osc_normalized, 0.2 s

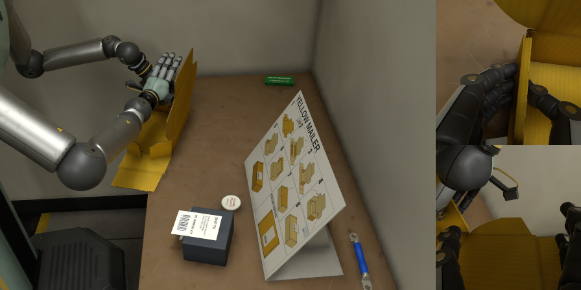R 547 145 187, 46 87 -16, 20 7 98, 126, tips 0 -74 146, 23 73 147, 0 80 143, -23 73 147. L 562 222 45, 58 -18 -79, -33 -94 -3, 3, tips 0 24 143, 23 4 145, 0 3 145, -23 3 144. Base. Camera 486 -1057 942, 13 74 -66, 98 -19 -2

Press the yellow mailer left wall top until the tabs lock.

[0.096, 0.168, -0.016, -0.058, -0.118, 0.018, -1.00, 0.000, 0.000, 0.000, 0.000, 0.000, 0.000, 0.000, 0.009, -0.003, 0.000, 0.000, 0.000, 0.000, 0.000, 0.000, 0.000, 0.000, 0.000, 1.00, 0.000, 0.000, 0.000, 0.000, 0.000, 0.000, 0.000, 0.000, 0.000, 0.000, 0.000, 0.000, 0.000, 0.000, 0.000]
